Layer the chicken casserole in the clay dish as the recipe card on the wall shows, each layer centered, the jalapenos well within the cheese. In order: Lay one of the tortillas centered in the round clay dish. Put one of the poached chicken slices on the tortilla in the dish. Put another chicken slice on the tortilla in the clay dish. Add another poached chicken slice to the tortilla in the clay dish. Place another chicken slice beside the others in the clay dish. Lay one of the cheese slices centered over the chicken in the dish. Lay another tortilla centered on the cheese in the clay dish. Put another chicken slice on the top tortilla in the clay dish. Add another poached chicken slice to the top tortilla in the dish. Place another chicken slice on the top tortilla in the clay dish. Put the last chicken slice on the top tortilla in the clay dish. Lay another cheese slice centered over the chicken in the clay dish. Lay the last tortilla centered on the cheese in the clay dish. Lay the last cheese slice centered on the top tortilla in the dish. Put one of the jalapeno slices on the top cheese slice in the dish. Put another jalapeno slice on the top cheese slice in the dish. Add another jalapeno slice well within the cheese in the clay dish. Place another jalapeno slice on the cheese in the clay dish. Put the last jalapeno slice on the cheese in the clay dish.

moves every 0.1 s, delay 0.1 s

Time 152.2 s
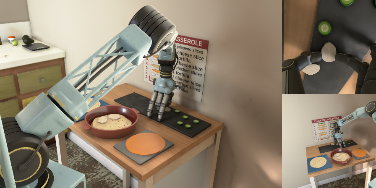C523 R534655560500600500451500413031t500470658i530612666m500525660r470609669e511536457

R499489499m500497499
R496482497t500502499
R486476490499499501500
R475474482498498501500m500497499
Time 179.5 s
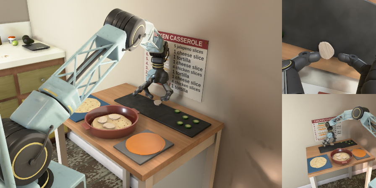C523 R526651582501600499413502549044t500466658i530625657m500533660r470624657e489541480

hold
R501501499500499500500
R502502498500498500500
R502503497500497500500
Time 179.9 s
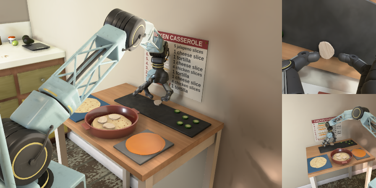C523 R527652582501600499412502548046t500464658i530625657m500534660r470624657e489541480

R502504497500496500500
R502505498500496500500
R501506499500497500500
R501505499
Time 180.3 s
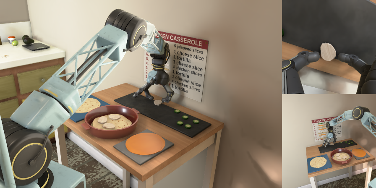C523 R528653581501600499410502543046t500464658i530625657m500534660r470624657e490541480

R500504499
R500504500
R500503500
R500502500
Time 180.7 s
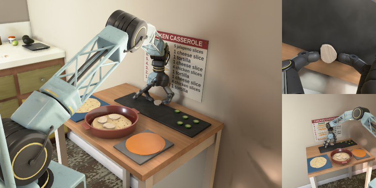C523 R528655580501600499409502542046t500464658i530625657m500534660r470624657e490542480

R500502499
R500502500
R501503500
R501504500
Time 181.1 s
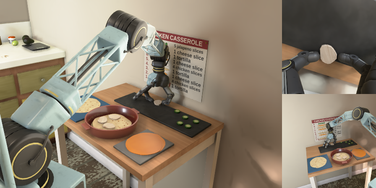C523 R528656581501600499409501542046t500464658i530625657m500533659r470624657e490542480

R500500499m500501501
hold
R500500500
Rm500501501
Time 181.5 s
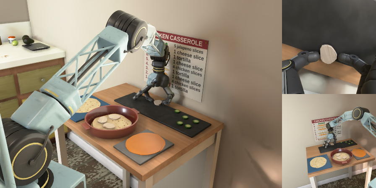C523 R528656580501600499409501542046t500464658i530625657m500534659r470624657e491542480

hold
Rm500501502
hold
R500500500
Rt500502500m500497500
R500500499t500504500m500495500
Rm500495500
R501500500t500504500m500495500
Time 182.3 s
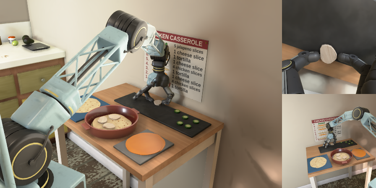C523 R528656580501600499409501542043t500465658i530625657m500531660r470624657e490542480

Rt500506500m500495500
Rm500495500
Rm500494500
Rt500500499m500498499
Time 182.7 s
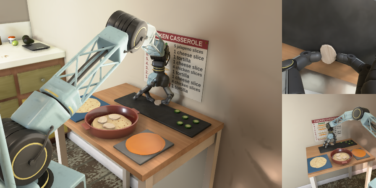C523 R528656580501600499409502542035t500470658i530625657m500528661r470624657e490542480

Rt500502499i500496503m500495498r500497503
Ri500493506r500493505
Rt500503499i500493506m500495498r500493506
Ri500492506r500492506
Ri500492506r500493505
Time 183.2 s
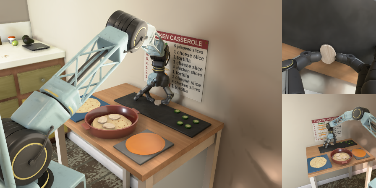C523 R528656581501600499409502542034t500469658i530620661m500526660r470619661e490542480

R501501499500500500500i500492506r500492506
R501501499i500492506r500492506
hold
Ri500493505r500492505
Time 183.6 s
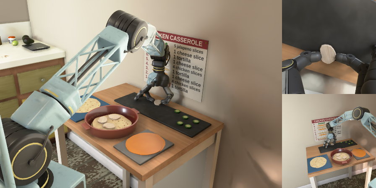C523 R527655581500600500409500542033t500469658i530616664m500526660r470616664e491542480

Rr500494504
R501501499i500495503
hold
R501501499
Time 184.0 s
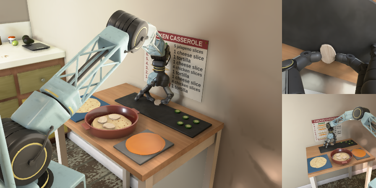C523 R527655581500600500409500542033t500469658i530613666m500526660r470613666e491542479

Ri500496503
R501501500
R501500500
R501499500r500497502
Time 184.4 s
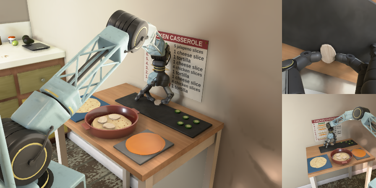C523 R528655581500600500409500542033t500470658i530613667m500525660r470612667e491542479

R500498500i500497502
R500496500
R500491499500501499500
R499484497500503500500
